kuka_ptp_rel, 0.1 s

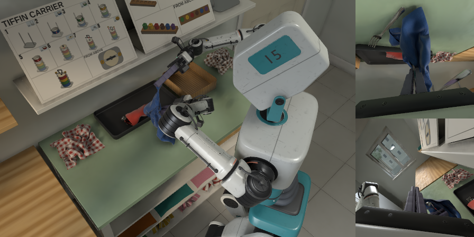R joints 109 56 -112 97 3 39 -37, 537 -73 1095, 23 96 -17, 58 -27 -77, 2. L joints 111 -9 -118 99 49 -82 123, 548 -70 927, 87 4 -50, -4 100 0, 8. Torso joints 289. Base. Camera 51 764 1942, 29 -61 -74, -90 -43 0

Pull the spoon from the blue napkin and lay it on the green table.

R: PTP_REL {A1 0.24, A2 -0.08, A3 0.01, A4 0.00, A5 -0.07, A6 -0.03, A7 0.32}
R: GRIP(0.0)
L: GRIP(0.0)
